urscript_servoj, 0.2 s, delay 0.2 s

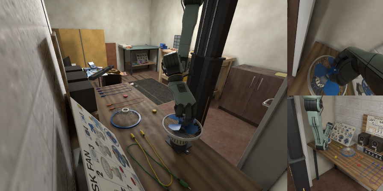R joints -49 7 104 24 -79 -34, 341 452 952, -2 4 -100, 7 100 4, 25, tips 20 35 148, 31 79 149, 8 79 150, -14 51 68. Torso joints 773. Camera 653 840 1301, -27 -85 -46, -96 29 3
servoj([-0.8556, 0.1281, 1.8097, 0.4131, -1.3857, -0.5950])
rq_move(199)
set_thumb([0.020, 0.035, 0.148])
set_index([0.031, 0.079, 0.149])
set_middle([0.008, 0.079, 0.150])
set_ring([-0.014, 0.051, 0.068])
set_torso([0.773])

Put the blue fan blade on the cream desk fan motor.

servoj([-0.8551, 0.1219, 1.7914, 0.4145, -1.3635, -0.6054])
rq_move(232)
set_thumb([0.021, 0.054, 0.142])
set_index([0.030, 0.071, 0.148])
set_middle([0.008, 0.069, 0.146])
set_ring([-0.013, 0.051, 0.068])
